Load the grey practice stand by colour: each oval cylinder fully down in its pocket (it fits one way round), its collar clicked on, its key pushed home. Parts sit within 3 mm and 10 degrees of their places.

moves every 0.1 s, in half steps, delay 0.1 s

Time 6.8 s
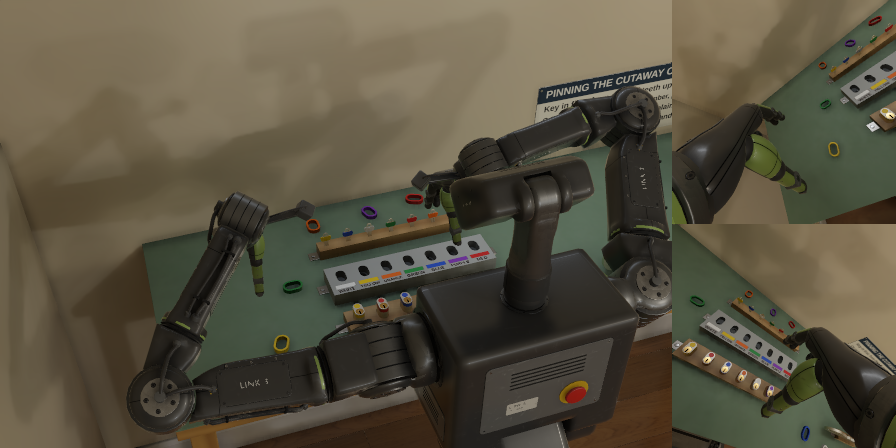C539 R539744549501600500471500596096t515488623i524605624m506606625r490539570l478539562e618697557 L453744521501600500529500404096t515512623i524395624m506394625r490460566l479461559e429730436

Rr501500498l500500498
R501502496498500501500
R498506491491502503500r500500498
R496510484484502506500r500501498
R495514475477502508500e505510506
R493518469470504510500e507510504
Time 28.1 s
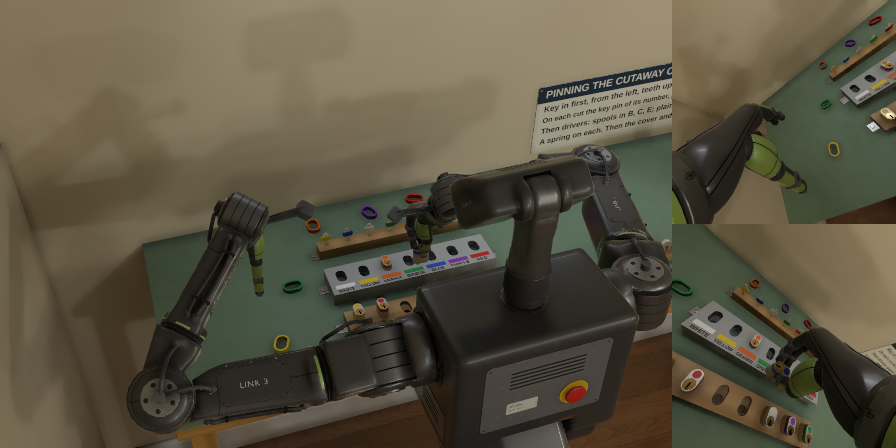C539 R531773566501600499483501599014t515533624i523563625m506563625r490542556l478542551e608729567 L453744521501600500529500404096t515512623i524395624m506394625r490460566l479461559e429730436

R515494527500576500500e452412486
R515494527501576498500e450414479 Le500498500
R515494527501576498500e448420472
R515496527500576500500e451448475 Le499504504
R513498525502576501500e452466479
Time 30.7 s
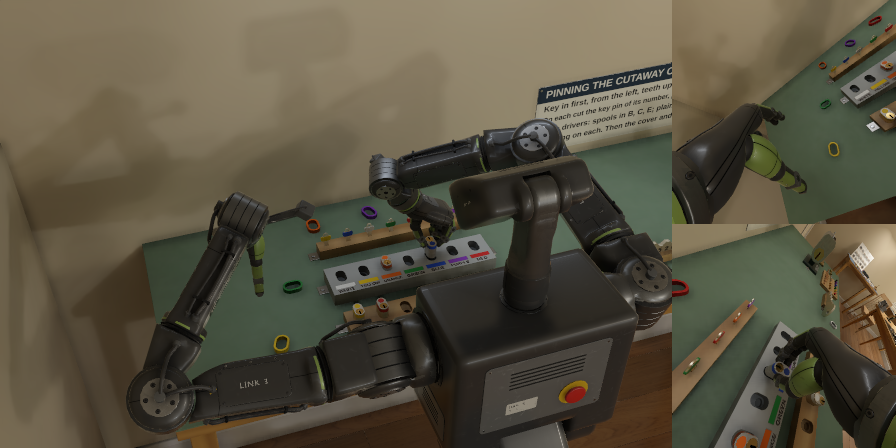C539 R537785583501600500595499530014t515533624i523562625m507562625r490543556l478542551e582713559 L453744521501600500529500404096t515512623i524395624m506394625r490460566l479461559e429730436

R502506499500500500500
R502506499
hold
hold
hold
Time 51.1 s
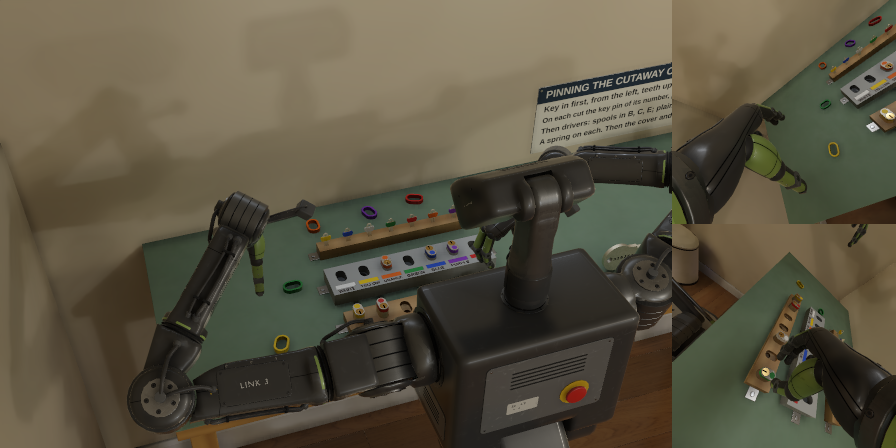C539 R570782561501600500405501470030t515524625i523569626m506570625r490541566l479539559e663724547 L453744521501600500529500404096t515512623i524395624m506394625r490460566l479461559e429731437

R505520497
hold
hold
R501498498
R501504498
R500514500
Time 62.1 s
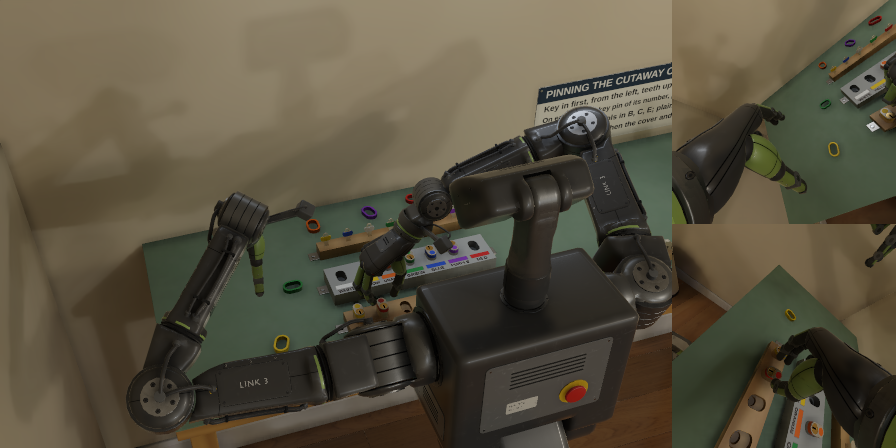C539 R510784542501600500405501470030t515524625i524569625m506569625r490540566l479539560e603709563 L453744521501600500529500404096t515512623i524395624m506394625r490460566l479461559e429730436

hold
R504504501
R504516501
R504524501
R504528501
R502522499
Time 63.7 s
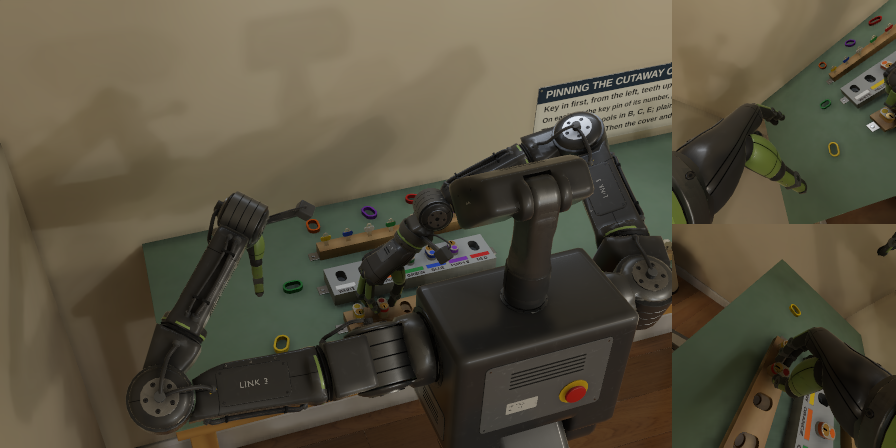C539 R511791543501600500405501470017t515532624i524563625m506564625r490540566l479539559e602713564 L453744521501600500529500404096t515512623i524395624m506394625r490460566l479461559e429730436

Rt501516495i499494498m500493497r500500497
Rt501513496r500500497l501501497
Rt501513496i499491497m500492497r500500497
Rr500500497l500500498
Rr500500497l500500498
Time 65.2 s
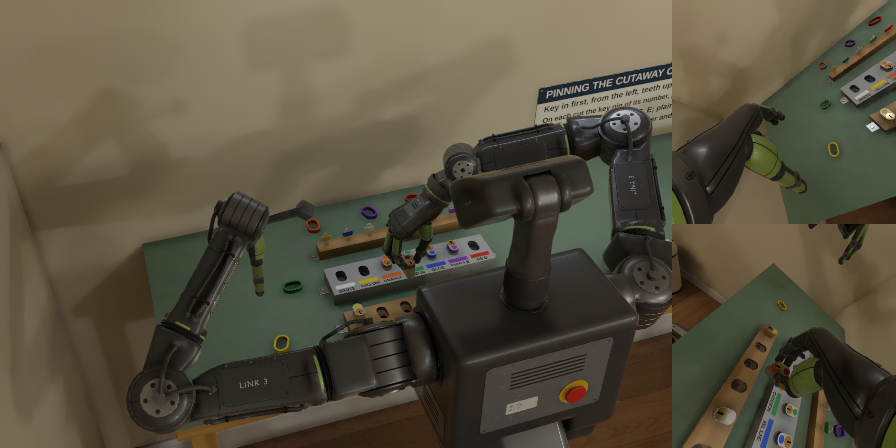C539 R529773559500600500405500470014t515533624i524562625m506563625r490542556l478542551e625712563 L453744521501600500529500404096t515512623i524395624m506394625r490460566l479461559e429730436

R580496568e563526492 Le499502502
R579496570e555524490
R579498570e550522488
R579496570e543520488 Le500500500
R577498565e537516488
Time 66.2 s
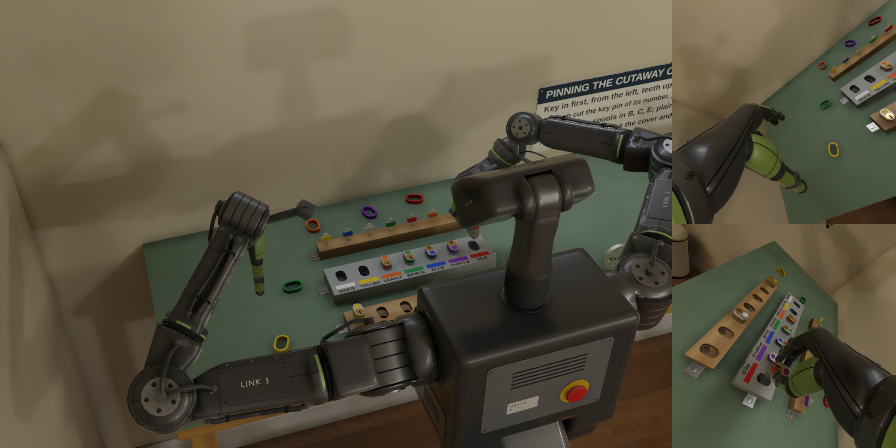C539 R561778589501600500405501470014t515533624i524562625m506563625r490544556l478542551e646723558 L453744521501600500529500404096t515512623i524395624m506394625r490460566l479461559e429730436

R508536502
R504524499
hold
hold
R501496498
hold
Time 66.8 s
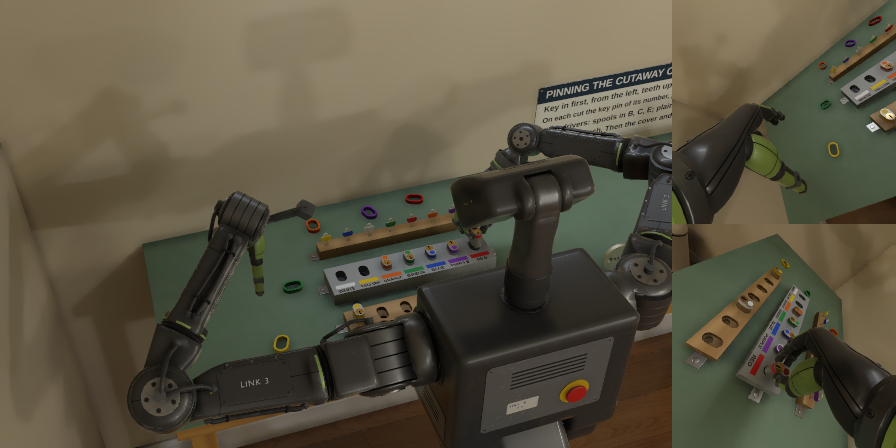C539 R562783590501600500405501470014t515533624i524562625m506563625r490543556l478542551e646726559 L453744521501600500529500404096t515512623i524395624m506394625r490460566l479461559e429730436

hold
R501496498
R499496498
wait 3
R501502496504500501500
R501506496508502502500
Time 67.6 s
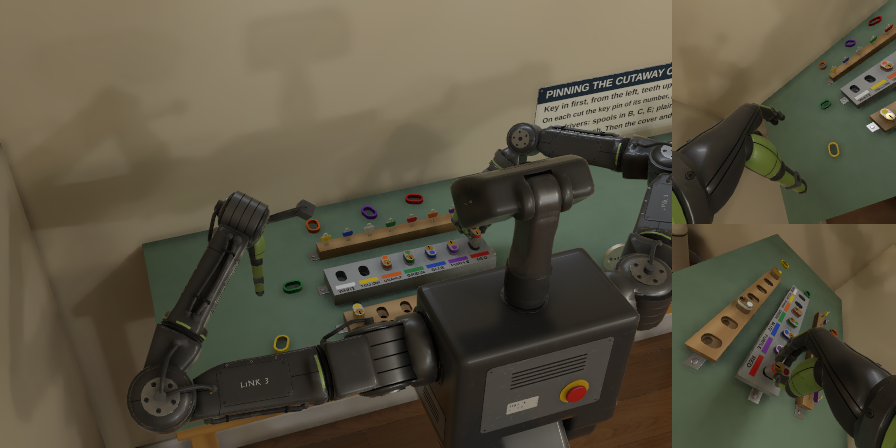C539 R561784590501600501405501470014t515533624i524562625m506563625r490543556l478542551e646726559 L453744521501600500529500404096t515512623i524395624m506394625r490460566l479461559e429730436

R503510497
R502508499
R502508501
R500506500
R501504498
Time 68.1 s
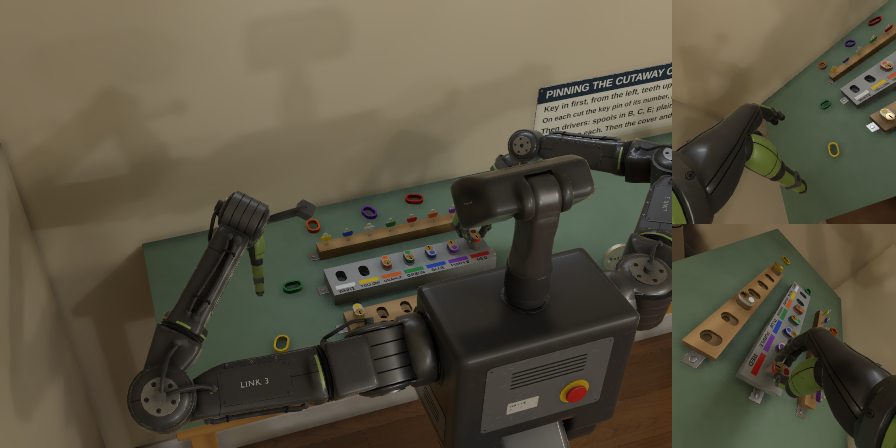C539 R561786590500600503404501471014t515533624i524562625m506563625r490544556l478542551e647727558 L453744521501600500529500404096t515512623i524395624m506394625r490460566l479461559e429730436

hold
hold
R502502499t500507498i499496499m500496498
R502500499t500499500i500499500m500499500
Rt500498500i500502500m500502500
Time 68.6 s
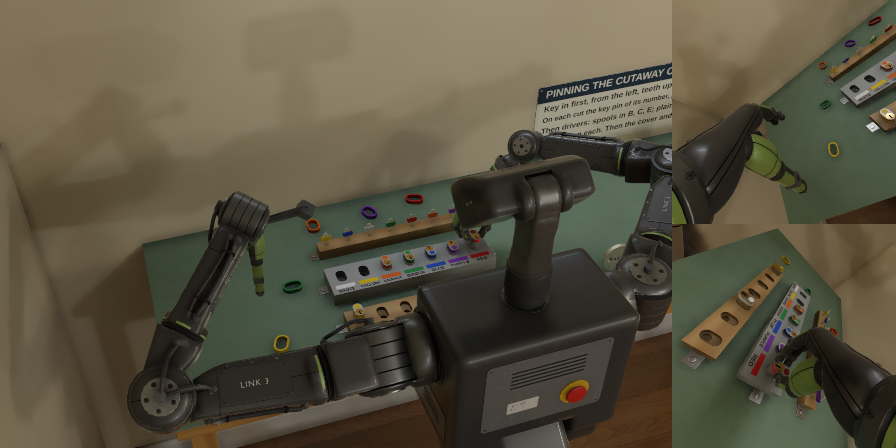C539 R561786589500600503404501471015t515532624i524562625m506563625r490544556l478542551e647727558 L453744521501600500529500404096t515512623i524395624m506394625r490460566l479461559e429730436

R502498499t500497500i500504500m500504500
R502482499496498499500i500503500
R502466501494498498500t500504500i500496500m500496500r500497510l501497509
R500470500i500496500m500496500
R501488498498500499500i500496500m500496500
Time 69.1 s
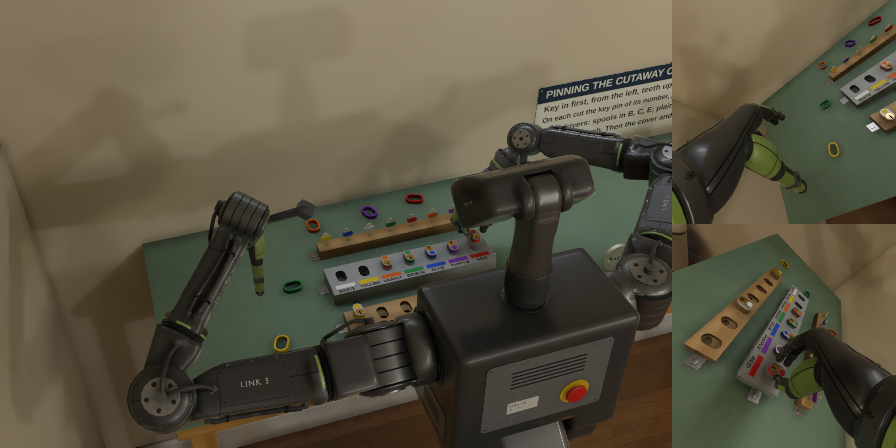C539 R561782590501600501405501470014t515533624i524562625m506563625r490541563l479539557e646726559 L453744521501600500529500404096t515512623i524395624m506394625r490460566l479461559e429730436

Rt500504500i500496500m500496500
Ri500496500m500496500r500500501
Rt500503500i500496500m500496500
Rt500508498i499496499m500496499
Rt503528488i497487495m499487494r500500498l500501498
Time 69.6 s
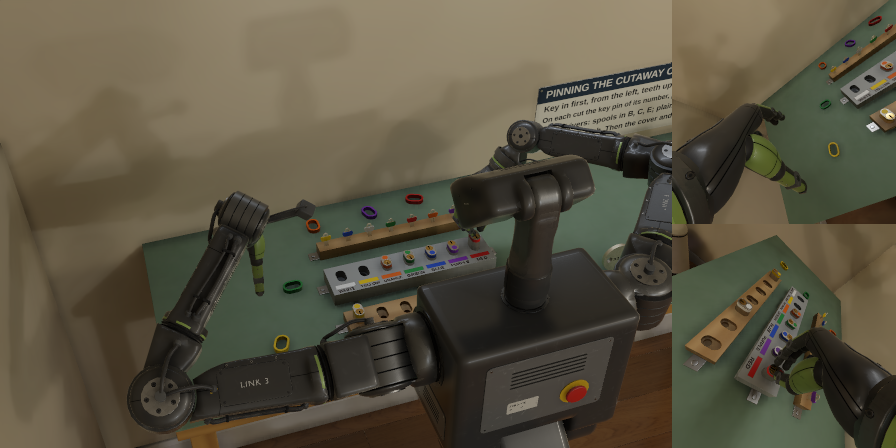C539 R561782589501600500405501470003t515538624i524557625m506557625r490540566l479539560e646726559 L453744521501600500529500404096t515512623i524395624m506394625r490460566l479461559e429730436

R502500499t500506498i499497499m500497499r500500499l500500499
R502508499499500502500t502514493i498492497m500493497r500500498l500500498
R502516501499500504500t500491503i501502501m501503502r500500501l500500501
R504518501498500506500i501502501m500503502
R504520499498500506500r500500502
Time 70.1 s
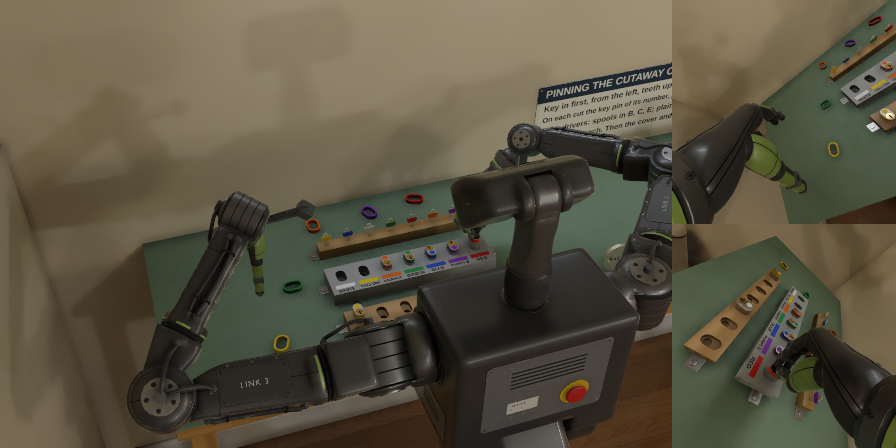C539 R561783590498600499405498470000t516544622i524554624m506554624r490540565l478539559e646728559 L453744521501600500529500404096t515512623i524395624m506394625r490460566l479461559e429730436

R504528499498500506500t499492502i500503501
R504532501499500504500t499492502i500503501m500504502e502512499
R506536502497500503500t498491502
R504536499497500503500t498492503m501505503
R504538499496500505500t498491503i500499500m501506503
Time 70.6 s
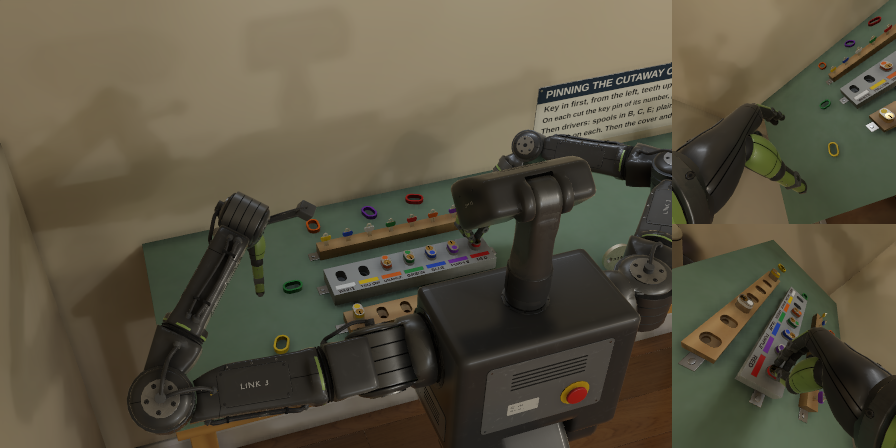C539 R561787590492600498405492470000t516542623i524557625m506555624r490540566l478539559e647731558 L453744520501600500529500404096t515512623i524395624m506394625r490460566l479461559e429731437

R504540499t498490504
R504542499498498501500t498488503m500505502
Rt498486504
Rt498485504
Rt498484504m500502501
R503538497t498476504i500507500m500508501 L502500507t500495501i500507501m500506500
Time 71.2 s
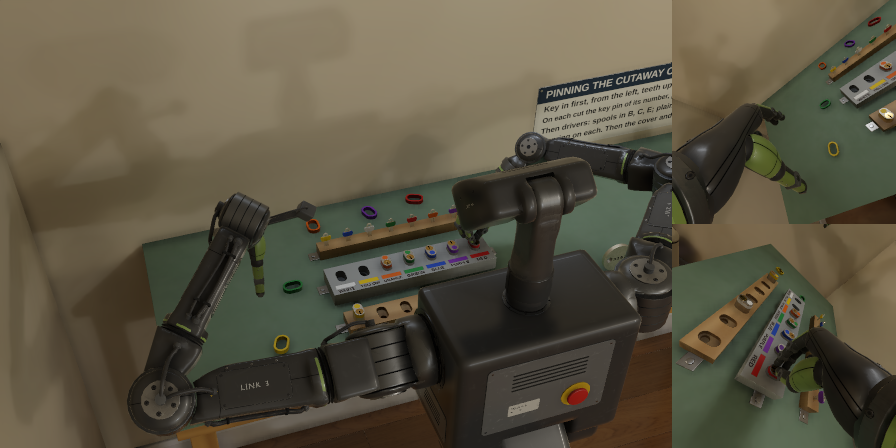C539 R561787590490599498405490470000t516543623i524556625m506558626r490540566l478539559e648732558 L453744520501600501529500404096t515512623i524395624m506394625r490460566l479461559e429731437

R503520497t498460502i500518500m500522500 L514502510500506500500t500488501i500515501m500512500
R504496499499500496500t499451499i500522500m500525499 L527506514500512500500t500487501i500514501m500512500
R514464502501500490500t500451498m500514499e504466495 L550512521500522500500t500487500i500511500m500512500
R522428503504502487500t501494498m500503499 L572518524500532500500t500488500i500511500m500512500
R546428501504514487500t501514501 L590524527500540500500t500487500i500510500m500512500
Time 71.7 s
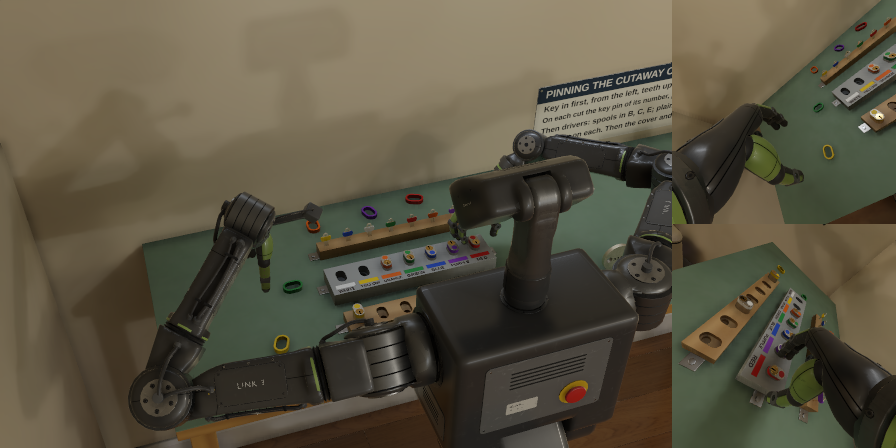C539 R563782590496600498405495470070t515494623i524578625m506582625r490540566l478539559e648726557 L461746524501600501516500401070t515496624i524412626m506409625r490460566l479461559e427743451

R571446501502530492500t501519502m500498500 L600526530500544500500t500487500i500511500m500512500
R594460506501538498500t500511500 L605526532500548500500t500489500i500512500m500512500
R604466508500540500500e577496440 L605528534500548500500t500490500i500505500m500512500
R608468508500540500500e572500436 L605530534501548498500t500493500i500506500m500505500
R605470506500538500500e563504436 L601528533501548498500t500498500m500504500
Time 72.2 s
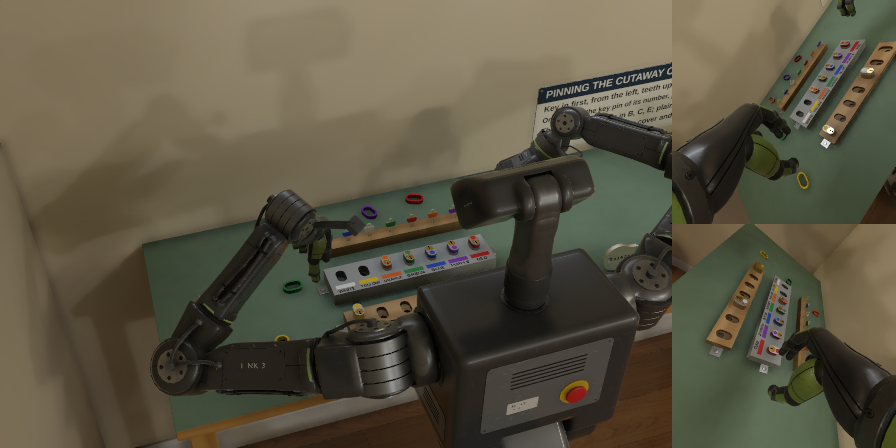C539 R585770592500600500400500500050t515514624i524579625m506579625r490540566l478539559e667723543 L487754533501600499474500404036t515479624i524427626m506429625r490460566l479461559e432754477

R603472506501538498500e557510436 L601530533501548498500t500501500i500502500m500501500e538526582
R593474505501534498500e547512441 L601530533501546498500t501492498i499505498m500506498r500500499l500500499
R568480502500524500500 L599528532502546499500t500499500i500501500m501501500r500499500l500500501
R546486501500516500500 L599528532502548499500t500492498i500504499m500503499r500500499l500500499
R520492502501508498500 L597530531501546498500t499502501i500498501m500498501r500500501l500500501
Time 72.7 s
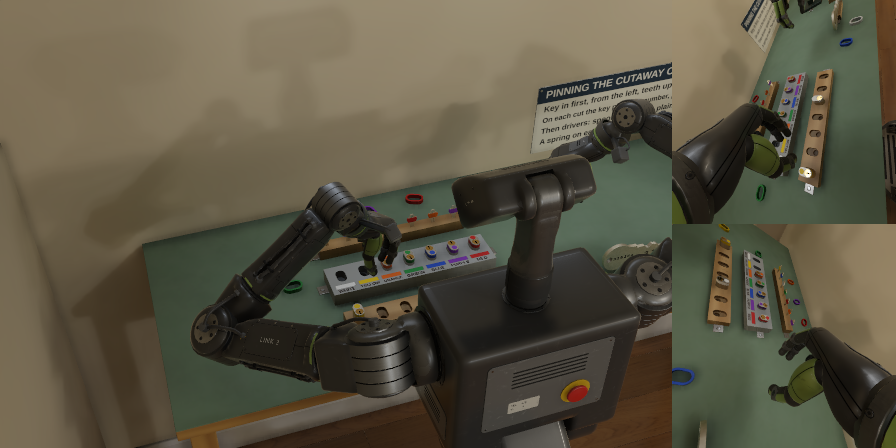C539 R609764594500600500404500529050t515514624i524579625m506579625r490540566l478539559e678726529 L515762542501600499434500425026t516474624i524432625m506432625r490460566l479461559e446761500

L597530531501546498500
L597530531502548499500t500504501
R497498497500500500500 L591528530502546499500
L575528523502542501500r500500499
L550526515502534501500
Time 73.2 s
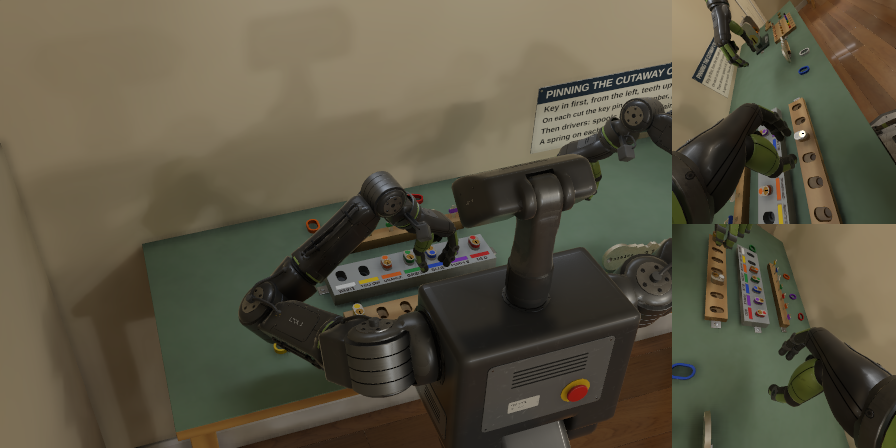C539 R610763595501600500405500532050t515514624i524579625m506579625r490540566l478539559e678726529 L541771551501600499408500460029t515476624i523431626m506431625r490460567l478461560e464765516

L533532510501518498500
L523542507
L514548502
R499496498 L508544500
L502526499
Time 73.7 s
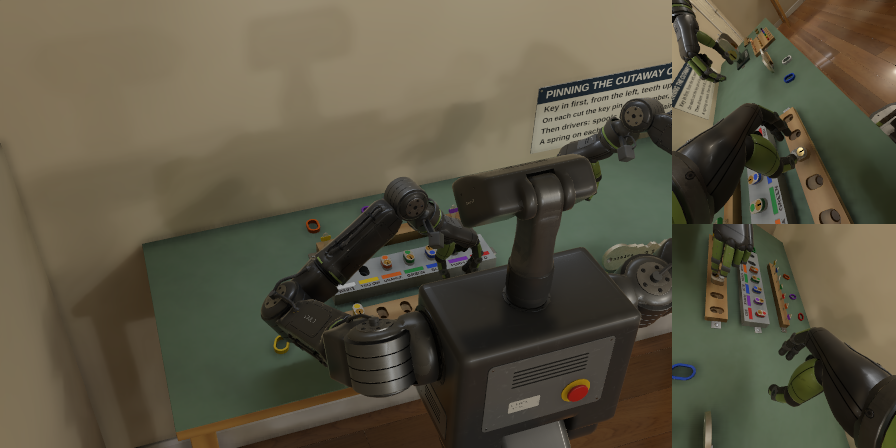C539 R610763594501600500405500532050t515514624i524579625m506579625r490540566l478539559e678726529 L549782554501600499404500471029t515476624i523431626m506431625r490460566l478461560e468771515

hold
hold
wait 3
R497498497 L497496497
hold
L497496497
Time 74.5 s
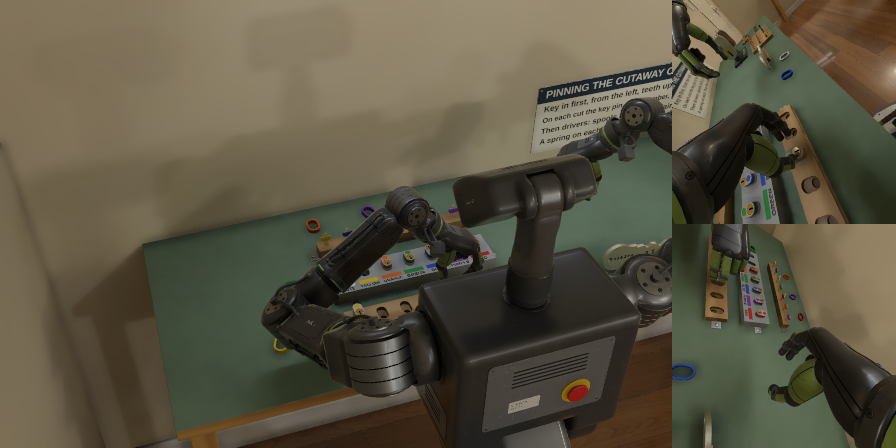C539 R610763594501600500405500532050t515514624i524579625m506579625r490540566l478539559e678726529 L549784554501600499404501471029t515476624i523431626m506431625r490460566l478461560e468771515

hold
hold
L490508497501502502500
L484518499501504504500
L488524498
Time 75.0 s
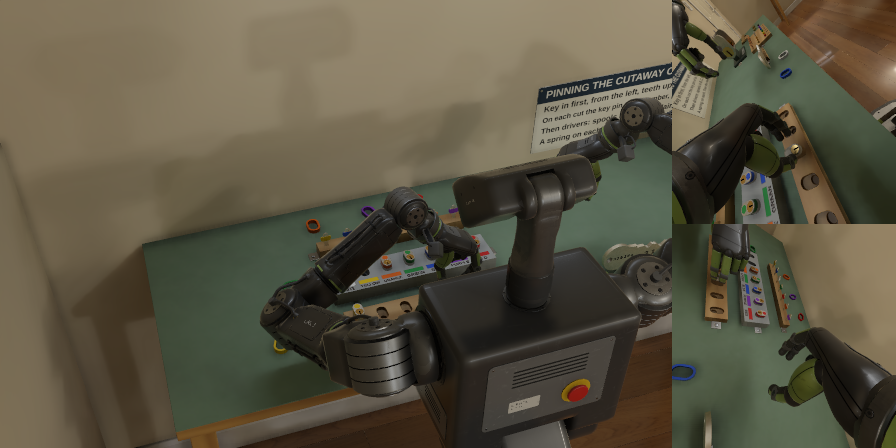C539 R610763594501600500405500532050t515514624i524579625m506579625r490540566l478539559e678726529 L547786554499600499404499472029t515476624i523431626m506431625r490460566l478461560e467772514

L494524498
L499516498
hold
hold
Lt500494500i500506500m500506500
Lt500489500m500511500
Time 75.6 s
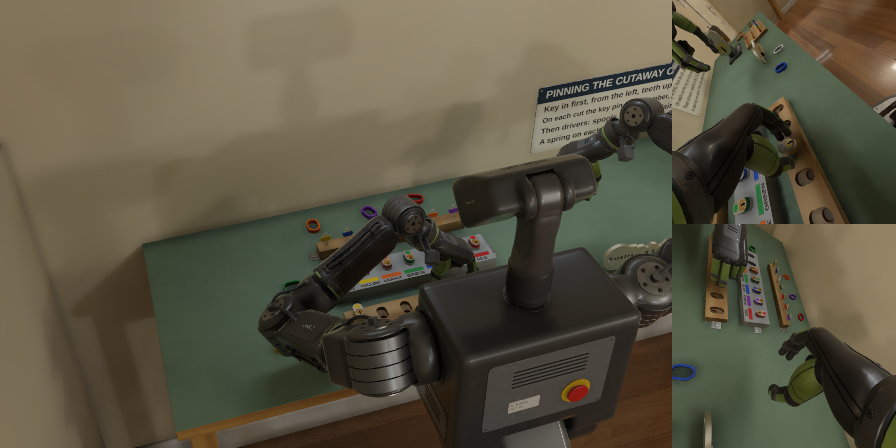C539 R610763594501600500405500532050t515514624i524579625m506579625r490540566l478539559e678726529 L546789554499600499404499473029t515476624i523431626m506431625r490460566l478461560e466773513

Li500506500m500505500
Lt500496500i500506500
Lt500498499i500503499m500504498l500500499
Lt501492497i499505498m500508497r500500498l500500498
Lt501489496i499505498m500508497r500500497l501500497
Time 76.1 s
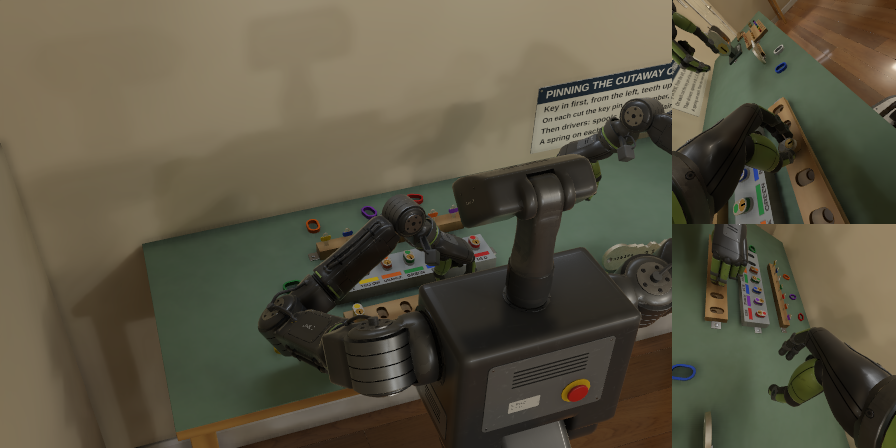C539 R610763594501600500405500532050t515514624i524579625m506579625r490540566l478539559e678726529 L547789554499600499404499473016t515469624i524438625m506438625r490460565l478461559e467773513

Lt501488496r500500497
Li499506499r500500497l501499497
Li499506498m500507497r500500497
Lr500500497l501500498
L499494498r500500497l500500498
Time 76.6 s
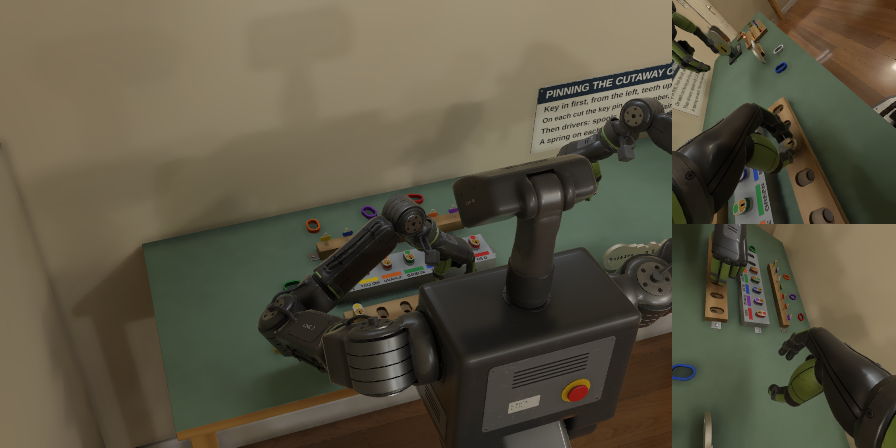C539 R610763594501600500405500532050t515514624i524579625m506579625r490540566l478539559e678726529 L547789554499600499404499473015t515468624i523438625m507438625r490460561l479460555e467773513

L499470498
L496442499m499507498r500499497l500500498
L484426504
L467426507l500499498
L435446514t501487496m500508497r499499499
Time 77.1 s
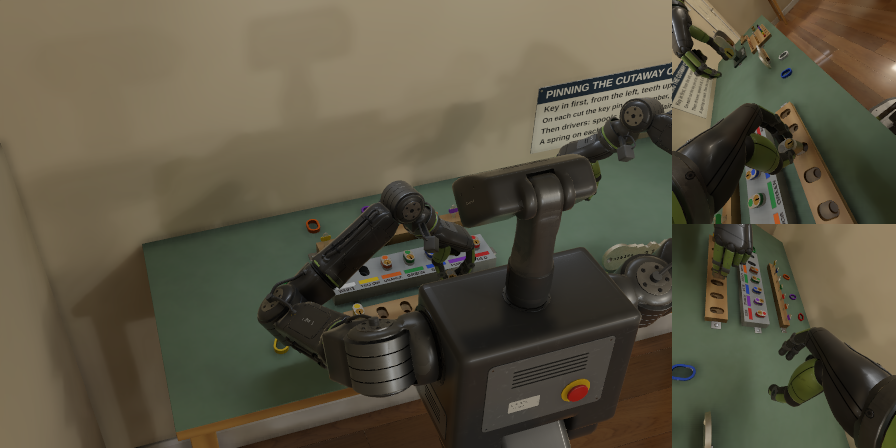C539 R610763594501600500405500532050t515514624i524579625m506579625r490540566l478539559e678726529 L544777555499600499404499473015t515468624i523438625m506438626r491459557l479460552e465766516

L410470521t501485495i499507498
L397488523t501483495i499508498m499509496r499498499l500499499
L397494523m499509496
L397496523
L397496523
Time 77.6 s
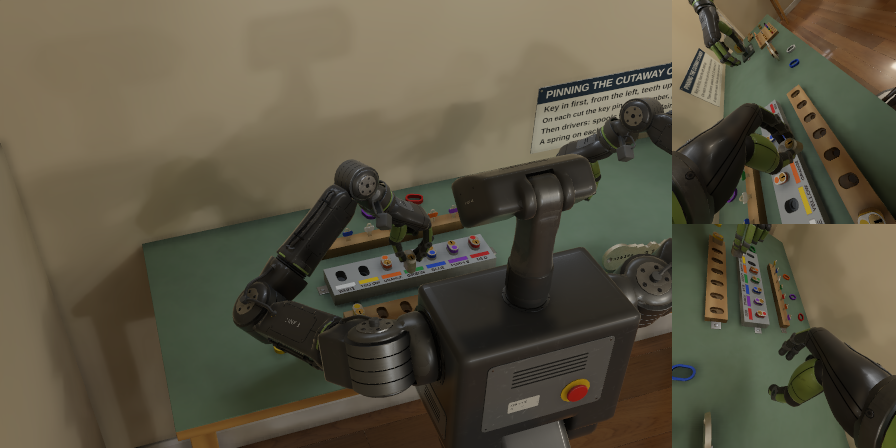C539 R610763594501600500405500532050t515514624i524579625m506579625r490540566l478539559e678726529 L520772561500600500404500473014t515468624i523438626m506439626r490457556l478458551e453762508

L397496523
L404498521498498499500
L420506516
L442514512
L460524507
